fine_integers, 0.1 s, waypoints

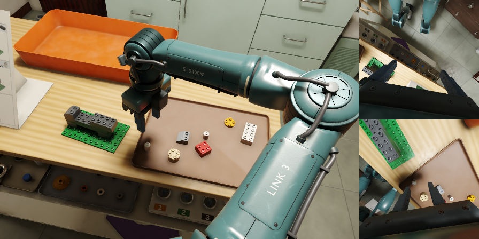R 451 -235 98, 1 0 -100, 68 -73 1, 45. L 332 119 217, 0 0 -100, 0 100 0, 110. Base. Camera 57 -202 589, 61 -17 -78, -19 -98 7
45051,-23516,9841,29189,11504,116,4542,33185,11907,21724,12,-31411,22,11000,0,0,0

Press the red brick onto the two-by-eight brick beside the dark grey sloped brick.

42041,-30717,9058,30125,8920,11,4542,33181,11911,21706,14,-31413,8,11000,21,1,0
